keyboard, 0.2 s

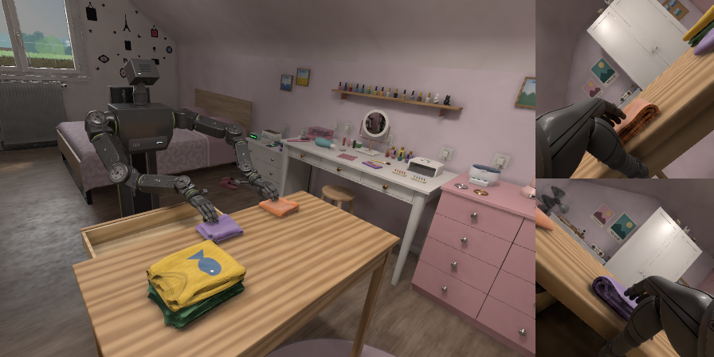R -173 579 947, 40 80 -45, 53 -60 -59, 81, tips 13 -8 104, 18 85 105, 4 87 105, -11 88 102, -24 87 87. L 48 576 1151, 40 80 -45, -53 60 60, 72, tips 12 3 105, 17 -81 106, 3 -81 106, -10 -82 102, -23 -81 89. Base. Camera 1387, 3 37 93, 100 -8 0

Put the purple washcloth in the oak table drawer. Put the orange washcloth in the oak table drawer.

R> d1 f9 s1 L> f8 s1 x1 thumb 0 -1 0
